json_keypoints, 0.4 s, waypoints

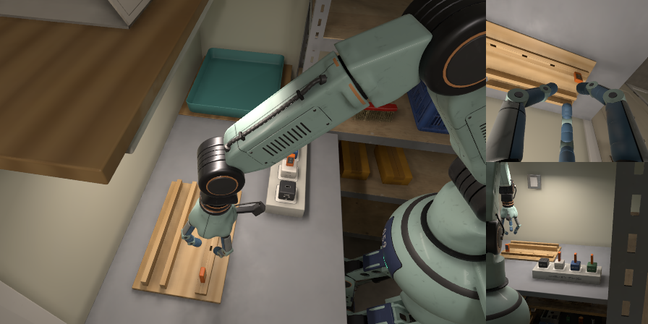R 510 135 960, 12 3 -99, 16 99 5, 35, tips 0 -25 146, 22 13 146, -22 13 147. Base. Camera 398 439 1597, 9 -64 -76, -99 -17 2
{"arm": {"points": [495.9, 131.6, 1079.0, 505.9, 107.8, 958.6, 514.8, 162.1, 961.2], "thumb": [0.0, -25.5, 146.3], "index": [22.1, 12.8, 146.5], "middle": [-22.2, 12.7, 146.6]}, "base": [0.0, 0.0, 0.000]}

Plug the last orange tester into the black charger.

{"arm": {"points": [526.3, 164.5, 1027.8, 526.6, 137.1, 907.8, 527.1, 192.4, 907.9], "thumb": [0.0, -25.6, 146.0], "index": [22.0, 12.8, 146.5], "middle": [-22.5, 12.4, 146.8]}, "base": [-0.1, -0.1, 0.000]}
